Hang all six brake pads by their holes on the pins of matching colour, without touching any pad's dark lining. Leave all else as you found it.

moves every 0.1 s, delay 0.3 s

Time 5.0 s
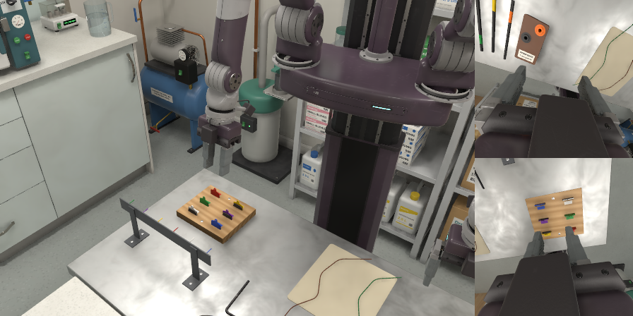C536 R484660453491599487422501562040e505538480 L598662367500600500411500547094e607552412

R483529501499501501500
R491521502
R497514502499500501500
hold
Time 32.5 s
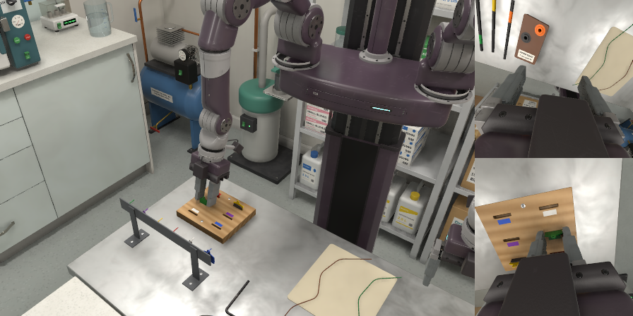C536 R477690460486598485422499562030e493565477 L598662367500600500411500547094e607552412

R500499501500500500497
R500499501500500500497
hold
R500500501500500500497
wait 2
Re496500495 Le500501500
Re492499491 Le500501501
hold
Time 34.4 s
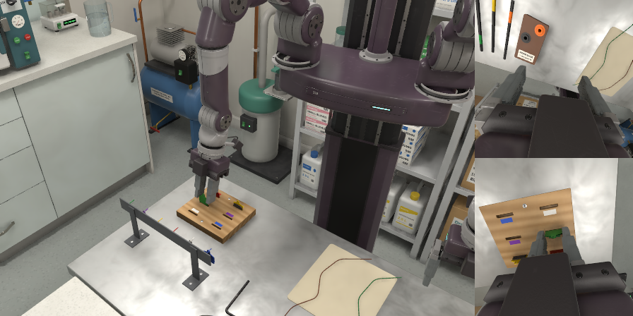C536 R477686460486598485422499562030e491562475 L598662367500600500411500547094e607552412

R468490492503500498500
R475495494502500499500
R481498496501500499500
R483498496501500499500
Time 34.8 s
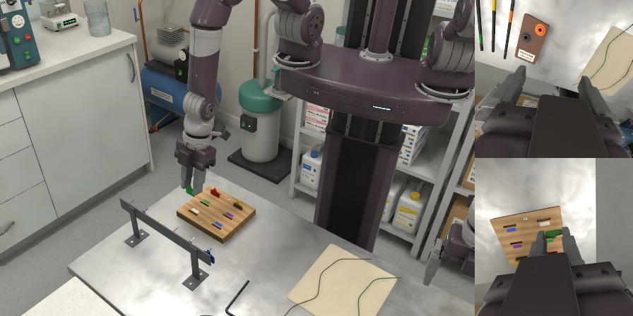C536 R467677457487598488422497562030e491555478 L598662368500600500411500547094e607552412

R483498496501500499500
R478497495501500499500
R470497492502500498500
R466498489502500498500
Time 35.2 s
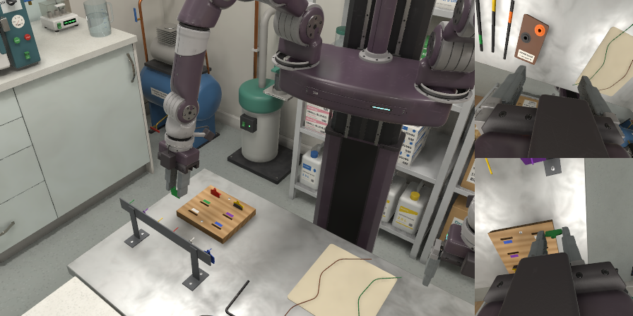C536 R459677455489599490422497562030e487556479 L598662367500600500411500547094e607552412

R467499487502500499500
R473499487
R480499488
R487499490
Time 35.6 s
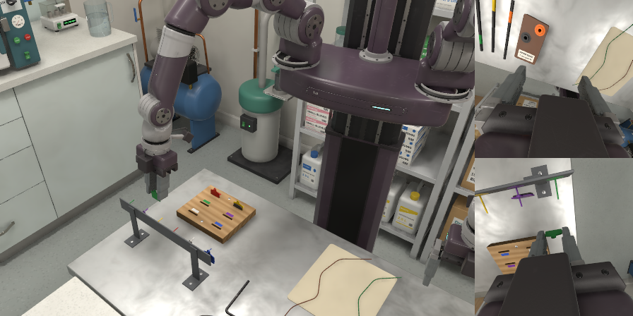C536 R446676451492599493422498562030e482560479 L598662367500600500411500547094e607552412

R492499493
R496499496
R499499498
hold
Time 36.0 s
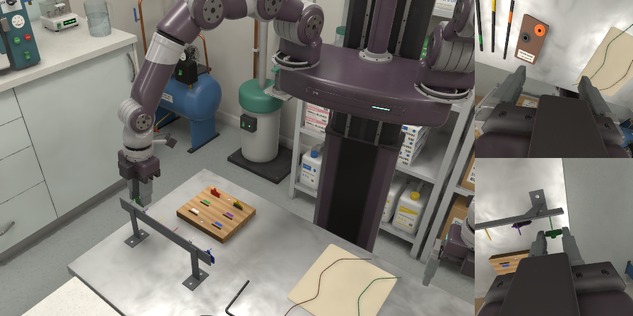C536 R438676445492599494422497562030e479566477 L598662367500600500411500547094e607552412

hold
hold
R500498500
R499498499
R499499498
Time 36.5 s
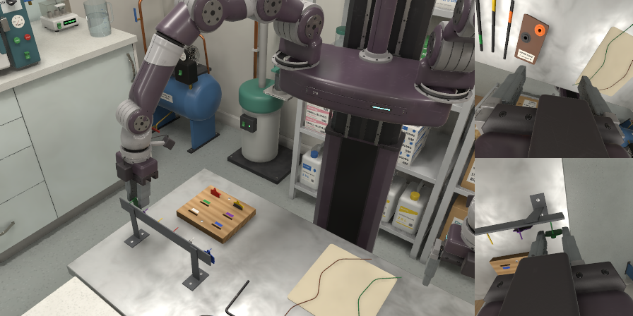C536 R437677445492599494422497562030e479568477 L598662367500600500411500547094e607552412

R499500498
R498499498
R498499498
hold
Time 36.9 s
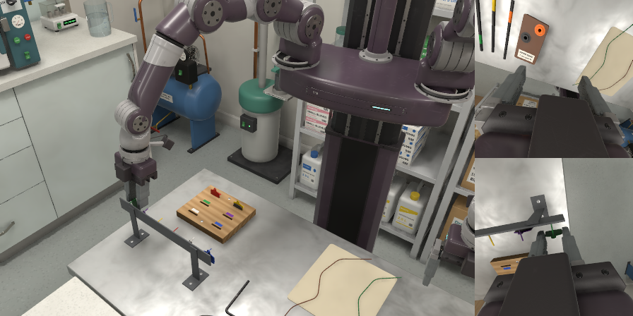C536 R437676444492599494422497562030e479568477 L598662367500600500411500547094e607552412

hold
hold
R499499498
R498499496
R497499496
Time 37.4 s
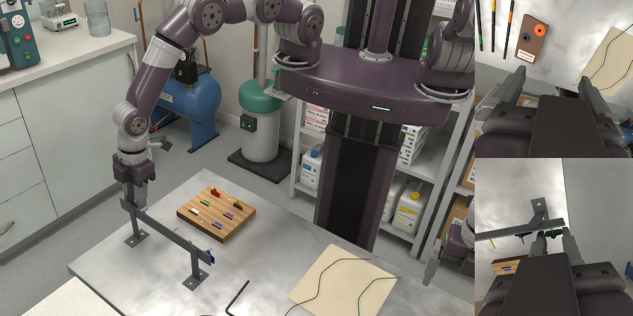C536 R436677443492599494422497562030e479569476 L598662367500600500411500547094e607552412

R498499497500500500511
hold
hold
hold
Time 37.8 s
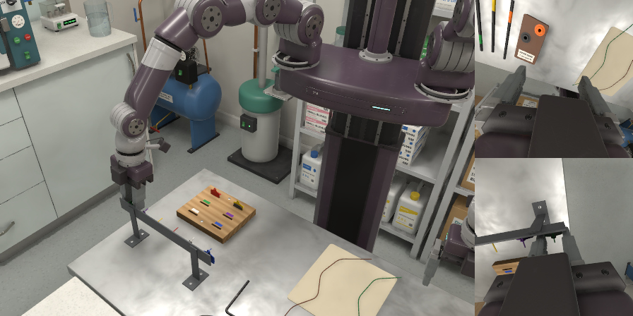C536 R435677441492599494422497562030e479570476 L598662367500600500411500547094e607552412

hold
hold
R504499505
R509498511
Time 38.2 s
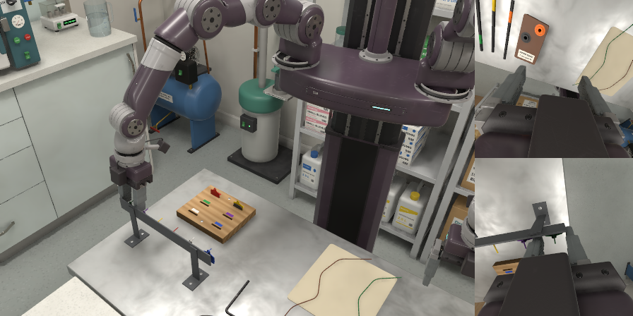C536 R435677441492599494422497562041e479571475 L598662367500600500411500547094e607552412

R515497517
R521498521
R529500523
R536503524499500500500
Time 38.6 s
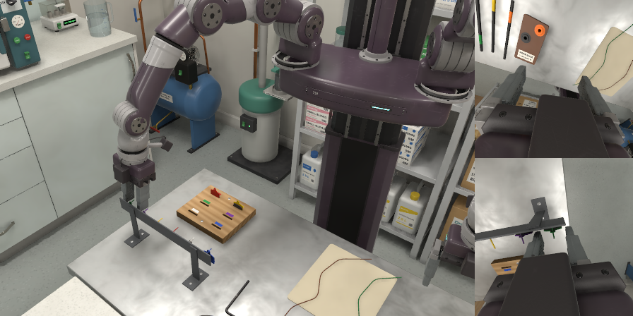C536 R437676444491599494422497562041e479569476 L598662367500600500411500547094e607552412

R541506523499500501500
R544507522499500501500
R543507520498500501500
R542506518498500501500e517496504 Le500501498
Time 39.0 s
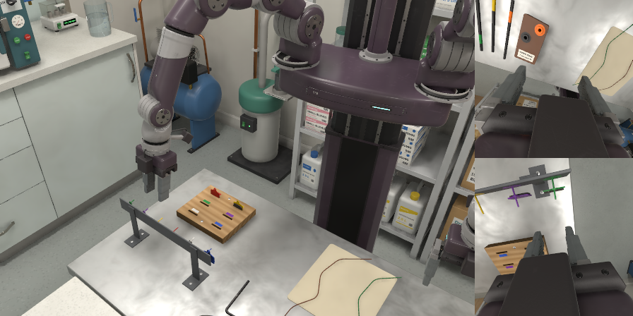C536 R448677452491599493422498562041e482561479 L598662368500600500411500546094e607552412

R541506518
R539506518498500500500
R535505516
R530505514
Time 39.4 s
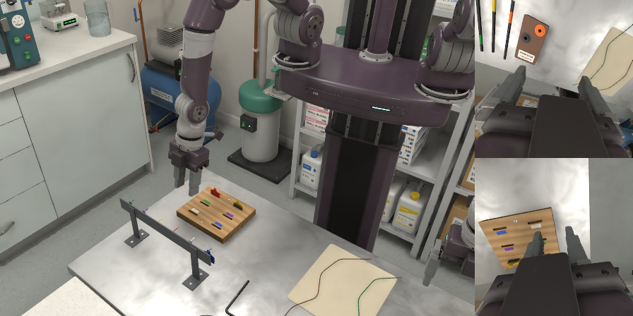C536 R468680461488599490422497562041e488557480 L598662367500600500411500547094e607552412

R522504511
R515503507
R509501504
Re542513541
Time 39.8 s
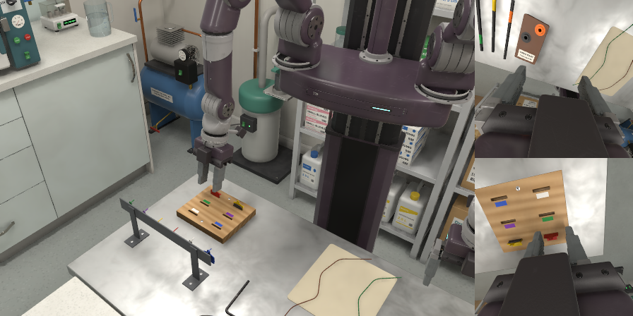C536 R481683468488599488422498562041e494557481 L598662367500600500411500547094e607552412

R501499501499500500500e541513541
hold
hold
hold
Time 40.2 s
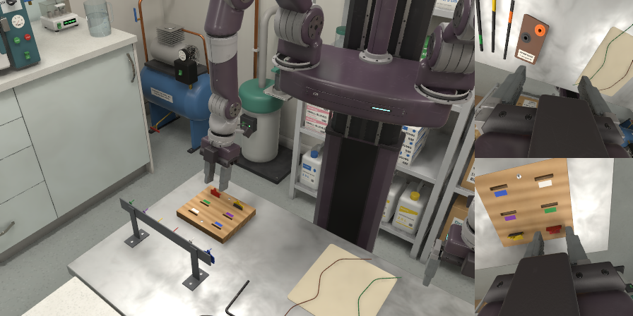C536 R484683469489599488422498562041e496557480 L598662367500600500411500547094e607552412

hold
hold
hold
R501505501499500501500
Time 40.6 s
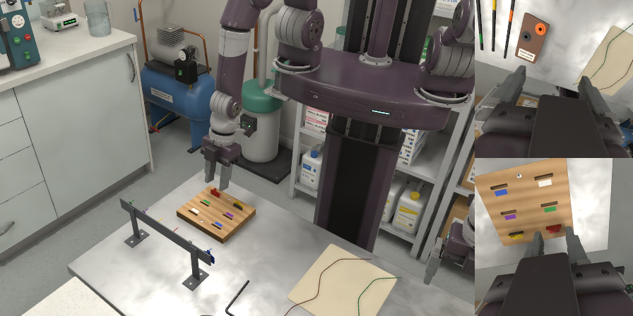C536 R484683469488598488422498563041e506560491 L599662368500600500411500546094e608553413

R501510502498500503500
R500512502498500503500
R499511501498500502500
R500509500
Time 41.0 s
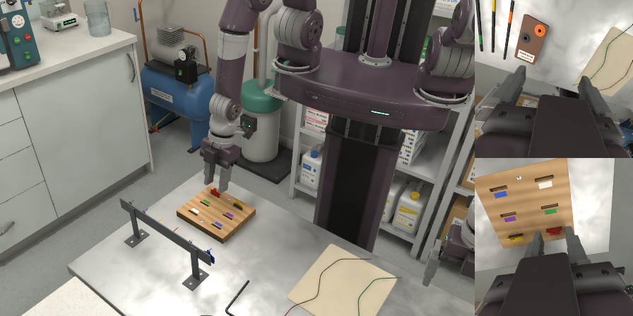C536 R484685469487598487422498562041e506561490 L598662367500600500411500547094e608553413

R500506501
R500502501
hold
hold
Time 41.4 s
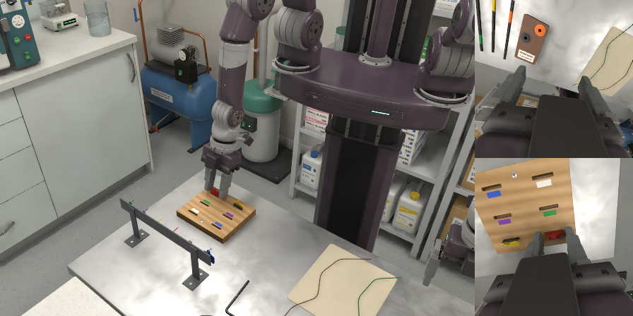C536 R484690469485598485422498562041e506566490 L598662367500600500411500547094e608553413

R501499501500500500497
hold
hold
hold
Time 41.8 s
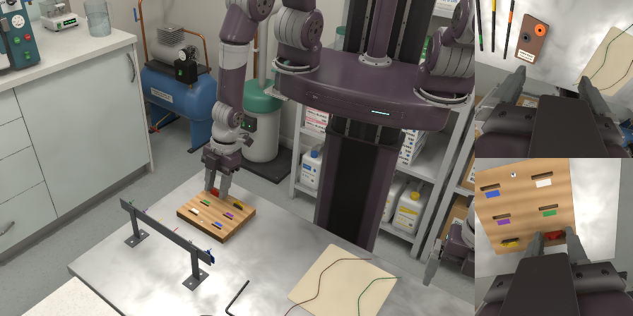C536 R484690469485598485422498563041e505567490 L598662368500600500411500547094e608553413

hold
R500499501
R500499501500500500497
R500499501500500500497
R500499501500500500497
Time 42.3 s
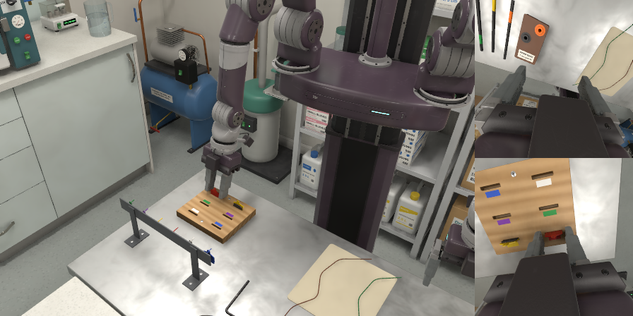C536 R484690469485598485422498562038e505567490 L598662367500600500411500547094e608553413

R500499501500500500497
R500500501500500500497
R500500501499500500497
R501499501499500500497
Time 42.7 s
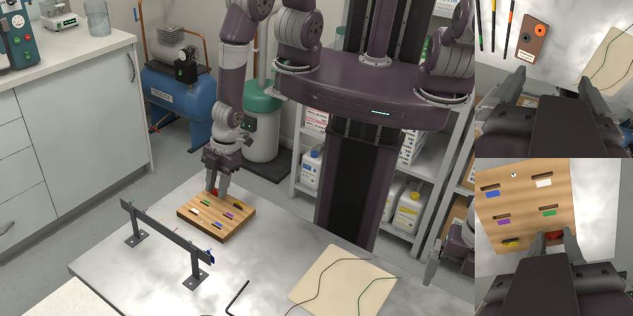C536 R484690469485598485422498562032e505567490 L598662367500600500411500547094e608553413

hold
R500499501500500500497
R500500501500500500497
R500500501500500501497
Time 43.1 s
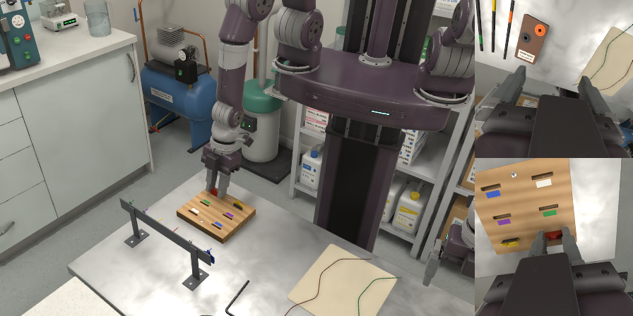C536 R484690469485598485422498563030e505567490 L598662367500600500411500547094e608553413

hold
R500499501500500500500
hold
hold
R500499501500500500497
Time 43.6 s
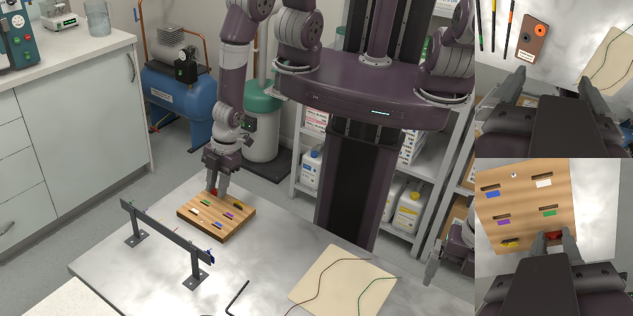C536 R484690469484598485422497563030e506567490 L598662367500600500411500547094e608553413

R500498501
R501493501e498493496
R500485500e498485496 Le499498497
R499476495e501479498 Le499500499
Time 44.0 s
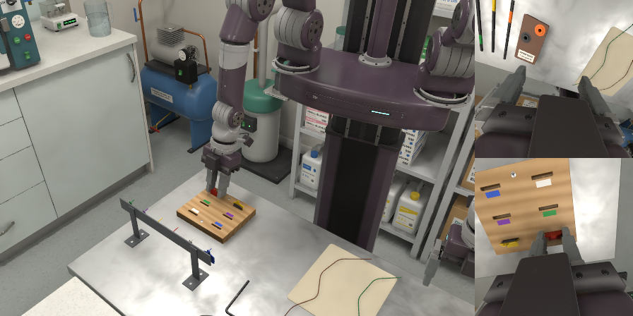C536 R484690469485598485422498563030e506567490 L598662367500600500411500547094e608553413

R497472489e504476497 Le500502501
R493475476501500498500
R490484465502500497500
R489492465502500497500
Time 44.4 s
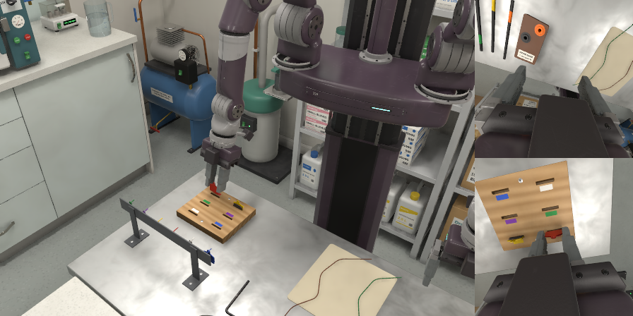C536 R484683467485598485422498563030e505561490 L598662367500600500411500547094e607553412

R493497476
R496498485501500499500
R497498489
R496497487500500499500
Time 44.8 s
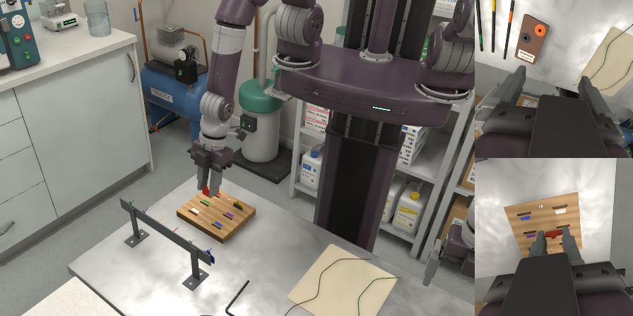C536 R479677454488598487422499563030e505557484 L598662367500600500411500547094e607553413

R496498486500500498500
R498499486500499498500
R498500488
R494499481501500499500
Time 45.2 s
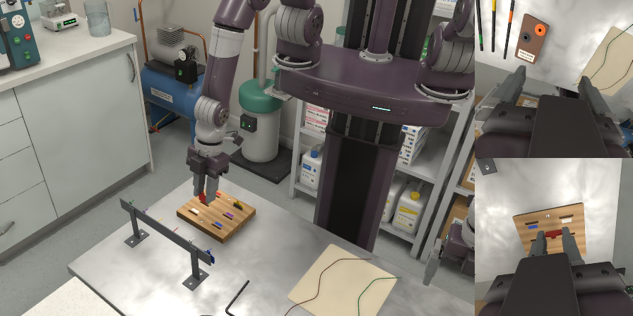C536 R478677448490599488422499563030e504558481 L598662368500600499411500547094e607552413

R489497468503500498500
R487497460503500497500
R486498461
R487499469
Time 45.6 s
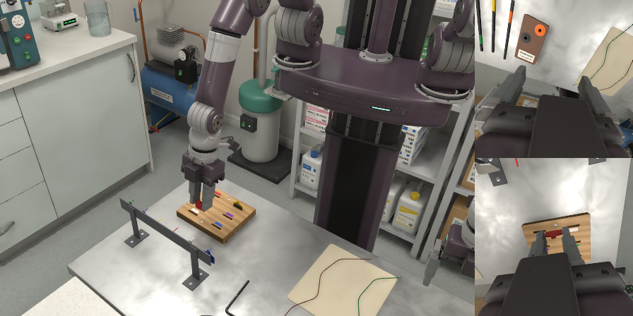C536 R475677441492599490422500562030e503560477 L598662368500600500411500547094e607553413

R489499477
R491499484
R493499490
R495500495
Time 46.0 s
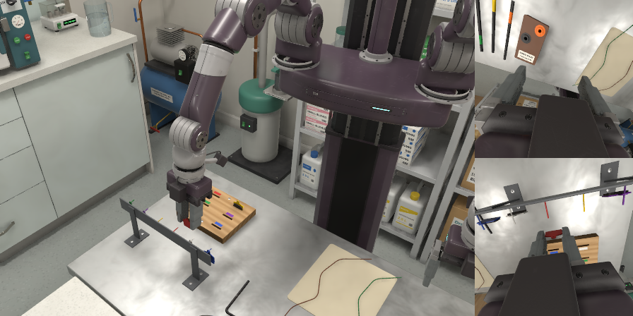C536 R470677425494600493422500562030e501568469 L598662367500600500411500547094e607553413

hold
hold
hold
hold
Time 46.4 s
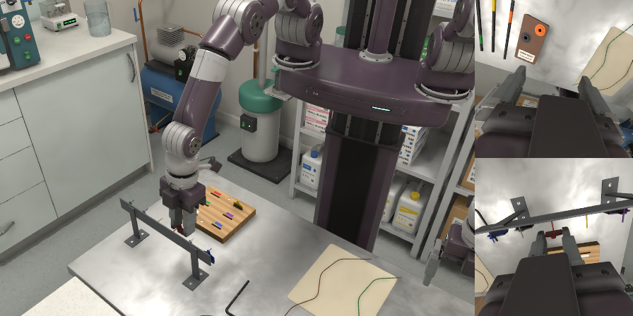C536 R467677421494600492422500562030e499571467 L598662367500600500411500547094e608552413

hold
R499499500
R498499500
R498499499
R498499498
R497499497
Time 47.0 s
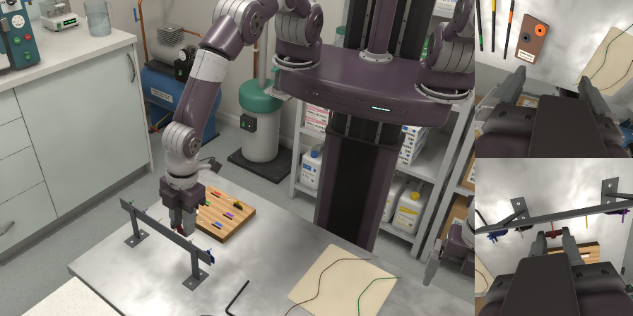C536 R467677421494600492422500562030e499571467 L598662367500600500411500547094e607552413

R497499498
hold
R500499500
hold
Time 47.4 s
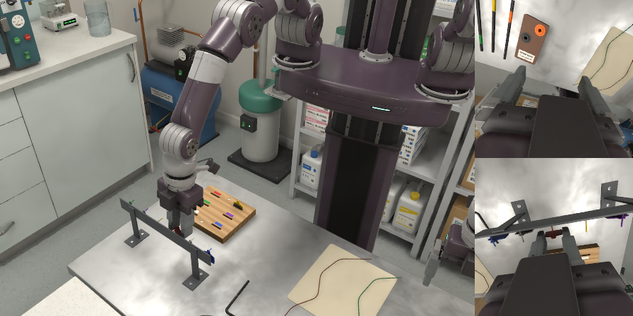C536 R466677420494600492422500562030e499572466 L598662367500600500411500547094e607552413

hold
R499499499
R497499497
R497500497
R498500498500500500511
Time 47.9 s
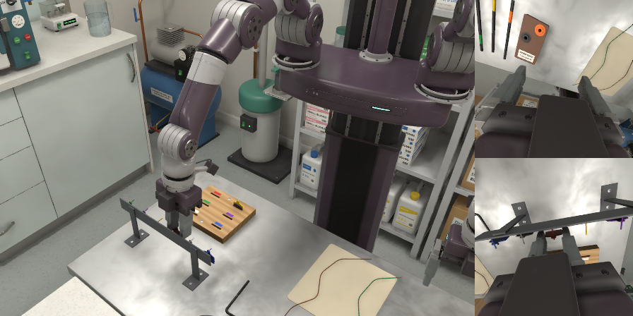C536 R465677419494600492422500562030e498573466 L598662367500600500411500547094e607552413

R499500499
hold
hold
hold
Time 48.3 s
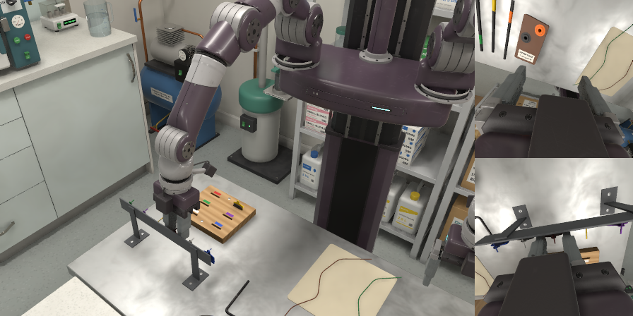C536 R464677418494600492422500562041e498574465 L598662367500600500411500547094e607552413

hold
R501499502
R505498507
R509498512
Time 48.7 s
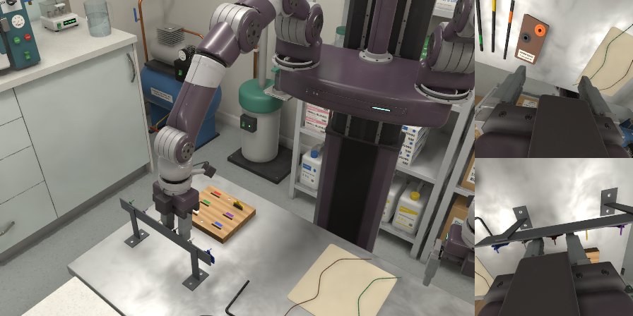C536 R464677417494600492422500562041e498575465 L598662367500600500411500547094e608552413

R516498520
R522498526
R528501532
R533504536499500500500
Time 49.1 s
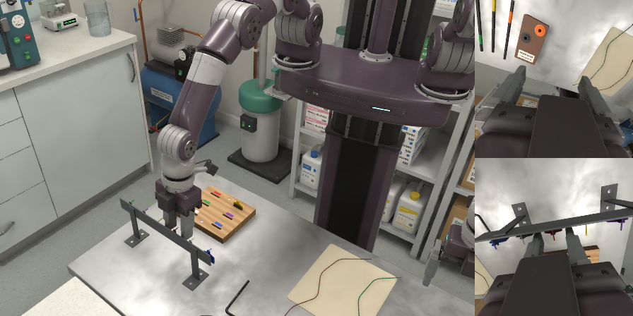C536 R465677419494600492422500562041e499572466 L598662367500600500411500547094e607552413

R535507538498500501500
R537508539497500501500
R537509538497500501500
R534508536498500500500
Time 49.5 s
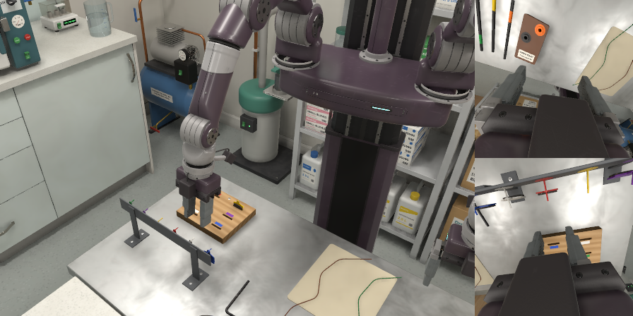C536 R477678432493599491422500562041e503564471 L598662367500600500411500547094e608552413

R529507531499500500500
R524506525499500500500
R518504518
R512502512e503500500 Le501501500
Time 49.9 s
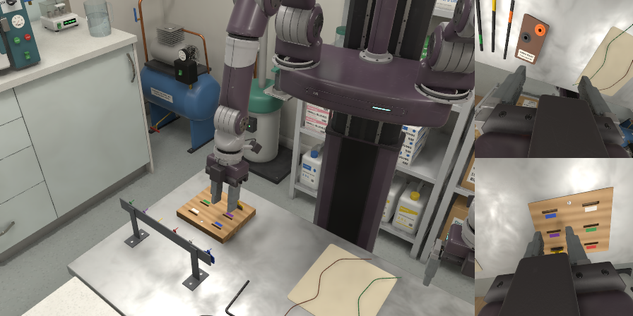C536 R490681446492599487422502562041e510560477 L598662367500600500411500546094e607553413

R506501506
hold
hold
hold
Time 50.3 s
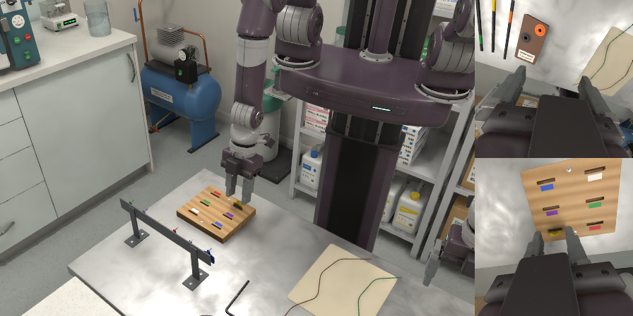C536 R499683456491599486422502562041e513559479 L598662367500600500411500547094e607553413

R500505502501500499500
R500511503502500498500
R500514502503500498500
R500512501
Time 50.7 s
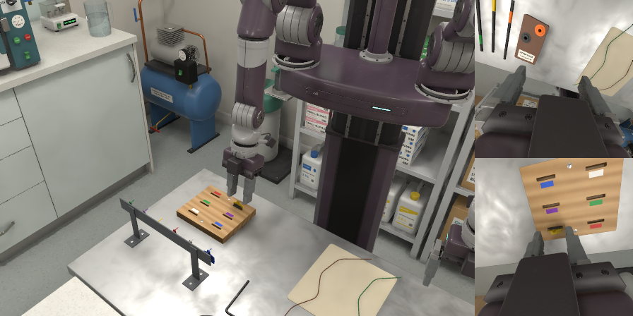C536 R500683456492599486422502562041e513559478 L598662367500600500411500547094e607553413

R500509501
R501505502
hold
hold
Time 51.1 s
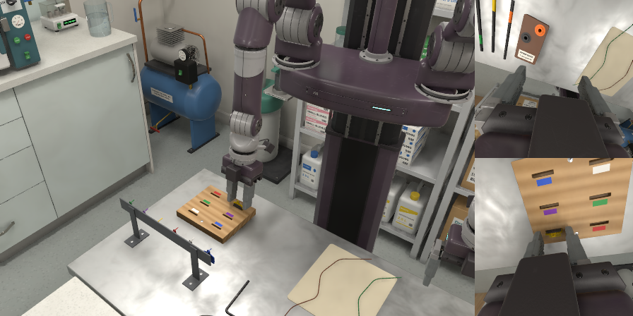C536 R500689456494599489422502562041e511564476 L598662367500600500411500547094e607553413

hold
R500500500500500500497
hold
R500499501
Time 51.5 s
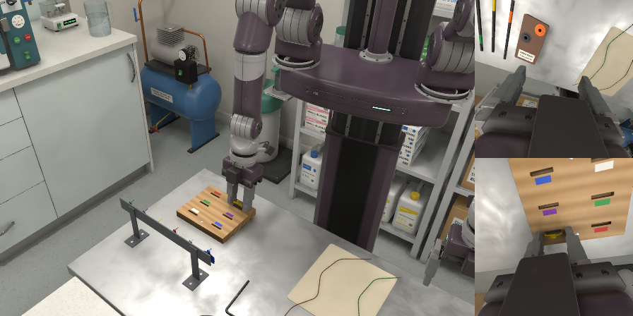C536 R500690457494599489422502562041e511565475 L598662367500600500411500547094e607553413

R500499502500500500497
hold
R500499501500500500497
hold
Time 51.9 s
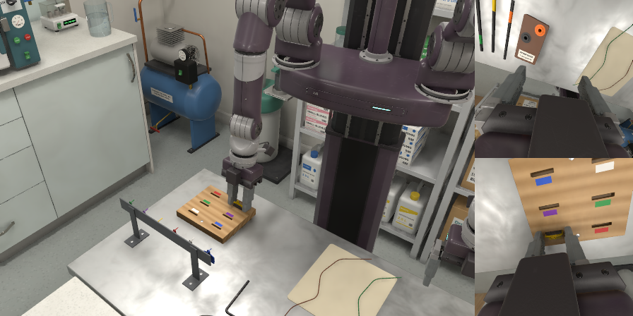C536 R500690456494599489422502562038e511565475 L598662367500600500411500547094e607553413

R500499501500500500497
hold
R500500501500500500497
hold
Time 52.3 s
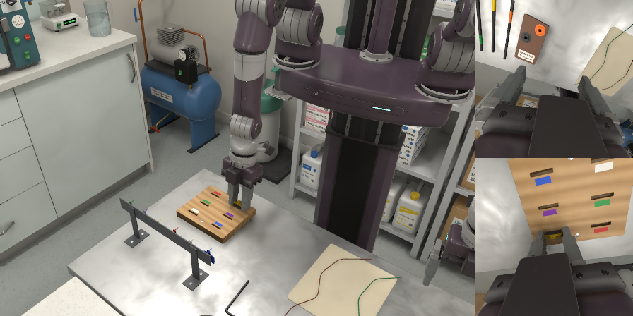C536 R500690457494599489422502562032e511565475 L598662367500600500411500547094e607553413

R500499501500500500497
hold
R501499501500500500497
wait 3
Re497500496 Le500501500
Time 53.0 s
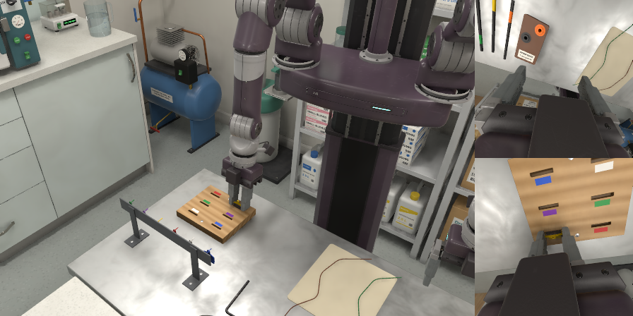C536 R500690457494599489422502562030e511565475 L598662367500600500411500547094e607553413

R500500501e493498489 Le500501501
hold
hold
hold
hold
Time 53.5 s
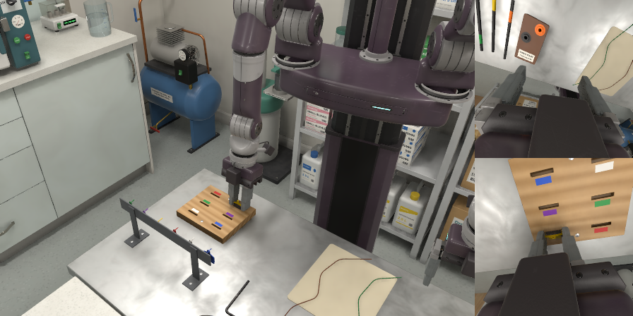C536 R500690457494599489422502562030e509565473 L598662367500600500411500547094e608553413

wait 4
R500500501
R500498501
R500492501
R498483500
R494474498
R486471493
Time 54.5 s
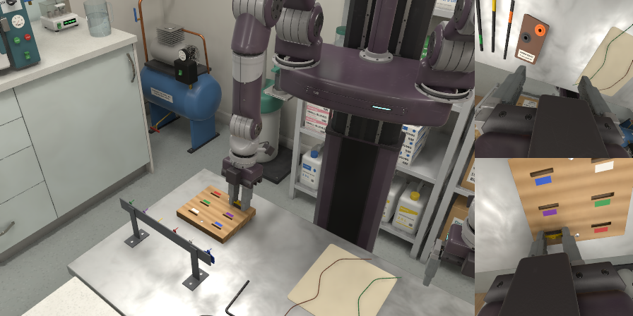C536 R500690457494599489422502562030e509564473 L598662367500600500411500547094e608553413

R471477485
R461486479501500500500
R462493480501500500500
R468497484
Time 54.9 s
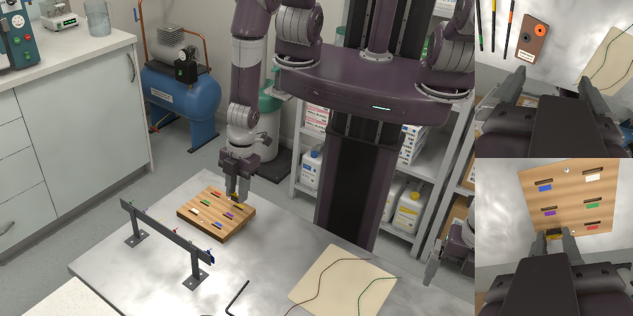C536 R497681455494599489422502562030e509556475 L598662367500600500411500547094e608553413

R472498486501500500500
R469498484
R463497480
R461498478
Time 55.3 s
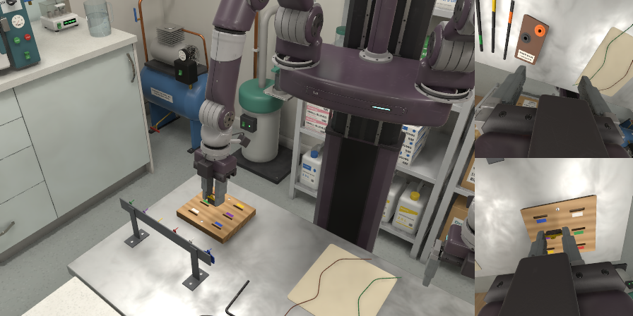C536 R482677446494599491422501562030e503557475 L598662367500600500411500547094e608553413

R466498479501500501500
R472499481
R479499484
R487500488
